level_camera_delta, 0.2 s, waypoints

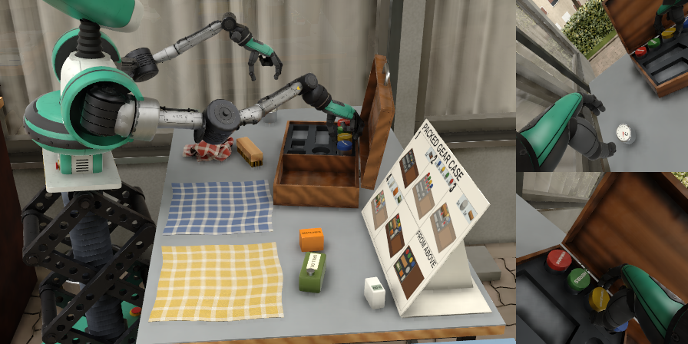R 241 800 1766, 13 99 1, 99 -13 10, 48, tips 15 15 125, 24 78 126, 7 79 126, -10 40 66, -22 39 59. L 2 713 2092, 5 100 0, -100 5 -6, 62, tips 15 -8 124, 24 -85 125, 6 -85 126, -10 -41 66, -22 -39 59. Base. Camera 1702, -1 46 89, 100 3 0

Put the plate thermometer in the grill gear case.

R499493500500500500499t500500500i500500500m500501500r500500500l500500500 L500500500500500500501t500500500i500500500m500500500r500500500l500500500 B500500500
